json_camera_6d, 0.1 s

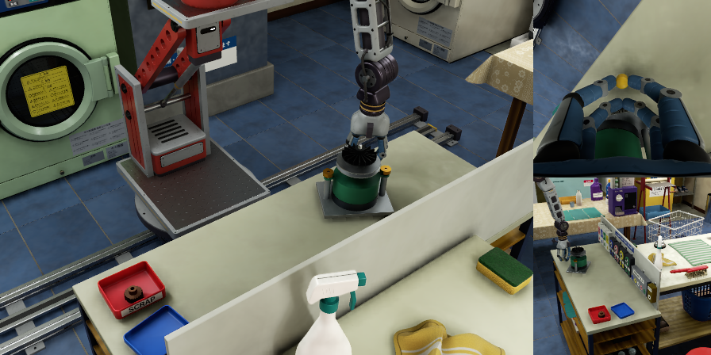R 252 -44 1492, 0 79 61, 98 11 -14, 13, tips 19 -14 146, 18 15 146, -18 6 143, -18 -6 144. Base. Camera 911, 0 -79 -61
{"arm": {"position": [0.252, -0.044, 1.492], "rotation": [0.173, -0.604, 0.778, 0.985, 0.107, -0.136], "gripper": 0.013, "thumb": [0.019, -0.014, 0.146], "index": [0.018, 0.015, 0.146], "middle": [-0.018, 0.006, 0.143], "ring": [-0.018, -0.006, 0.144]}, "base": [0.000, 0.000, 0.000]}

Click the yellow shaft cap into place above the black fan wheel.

{"arm": {"position": [0.252, -0.079, 1.458], "rotation": [0.173, -0.604, 0.778, 0.985, 0.107, -0.136], "gripper": 0.000, "thumb": [0.019, -0.005, 0.143], "index": [0.018, 0.001, 0.141], "middle": [-0.018, 0.001, 0.141], "ring": [-0.018, -0.001, 0.141]}, "base": [0.000, 0.000, 0.000]}
